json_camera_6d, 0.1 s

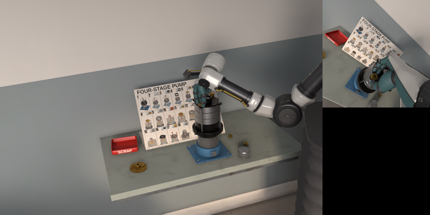R 169 -21 1414, 7 90 42, -27 -39 88, 27, tips 15 25 124, 24 68 125, 6 68 125, -10 40 66, -22 39 59. Base. Camera 880, -9 -90 -43
{"arm": {"position": [0.169, -0.021, 1.414], "rotation": [-0.960, 0.180, -0.214, -0.269, -0.390, 0.880], "gripper": 0.027, "thumb": [0.015, 0.025, 0.124], "index": [0.024, 0.068, 0.125], "middle": [0.006, 0.068, 0.125], "ring": [-0.010, 0.040, 0.066], "little": [-0.022, 0.039, 0.059]}, "base": [0.000, 0.000, 0.000]}

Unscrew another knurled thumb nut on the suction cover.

{"arm": {"position": [0.169, -0.020, 1.414], "rotation": [-0.971, -0.012, 0.240, 0.221, -0.430, 0.875], "gripper": 0.028, "thumb": [0.015, 0.025, 0.124], "index": [0.024, 0.068, 0.125], "middle": [0.006, 0.068, 0.125], "ring": [-0.010, 0.040, 0.066], "little": [-0.022, 0.039, 0.059]}, "base": [0.000, 0.000, 0.000]}
